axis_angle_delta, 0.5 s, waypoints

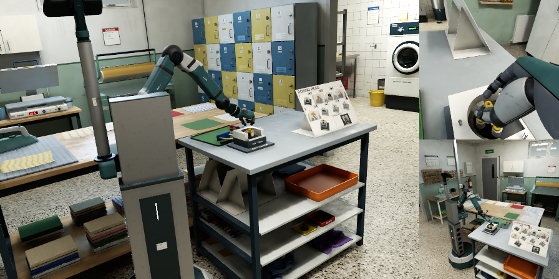R 212 -602 127, 52 -28 -80, -45 -89 2, 9, tips 15 30 124, 16 64 126, 6 44 70. Base. Camera -1511 136 624, 92 -27 -29, -31 -95 -8

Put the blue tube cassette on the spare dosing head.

position: 17.9 1.9 -0.1; rotation: -0.02 0.47 0.88 33.4; gripper: 0.9; thumb: 0.0 0.0 0.0; index: 0.0 0.0 0.0; middle: 0.0 0.0 0.4
base: 0.0 0.0 0.0
